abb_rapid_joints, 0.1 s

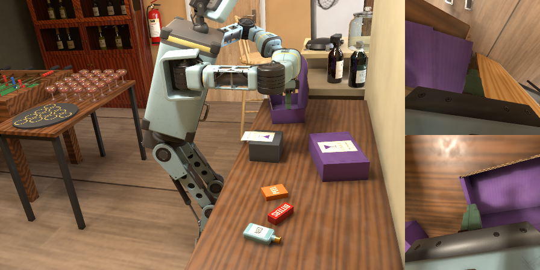R joints 111 26 -92 105 89 -93 79, 446 -93 79, 0 -9 -100, 0 100 -9, 0. L joints 122 52 -119 113 90 -69 60, 444 262 8, 0 -2 -100, -1 100 -2, 0. Torso joints 455. Base. Camera 289 -1592 675, -14 89 -43, 99 11 -10
T_ROB_R: MoveAbsJ [111.1,26.0,-91.6,105.0,89.3,-93.5,79.1], vmax, fine, tool0;
T_ROB_R: g_MoveTo 0.0;
T_ROB_L: MoveAbsJ [122.3,51.8,-118.5,112.7,90.0,-68.7,59.6], vmax, fine, tool0;
T_ROB_L: g_MoveTo 0.0;
Set_torso [454.6];
Set_base [0.0,0.0,0.0];

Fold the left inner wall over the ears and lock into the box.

T_ROB_R: MoveAbsJ [110.6,26.2,-91.9,105.0,88.9,-93.0,78.9], vmax, fine, tool0;
T_ROB_R: g_MoveTo 0.3;
T_ROB_L: MoveAbsJ [122.1,50.4,-118.0,112.7,90.1,-68.8,61.2], vmax, fine, tool0;
T_ROB_L: g_MoveTo 0.1;
Set_base [0.0,0.2,0.0];
